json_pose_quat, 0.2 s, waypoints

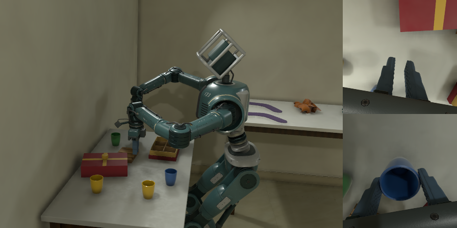R 503 -241 95, 0 -1 -100, -80 -60 0, 57. L 457 230 137, 0 0 -100, -14 -99 0, 17. Base. Camera 298 1765 829, 0 -95 -31, -100 -1 5
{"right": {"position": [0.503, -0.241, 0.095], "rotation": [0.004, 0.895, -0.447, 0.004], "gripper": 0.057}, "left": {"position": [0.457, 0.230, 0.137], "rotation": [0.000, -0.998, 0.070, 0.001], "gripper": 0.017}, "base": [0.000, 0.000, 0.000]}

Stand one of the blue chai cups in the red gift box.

{"right": {"position": [0.482, -0.229, 0.124], "gripper": 0.049}, "left": {"position": [0.457, 0.231, 0.137]}}
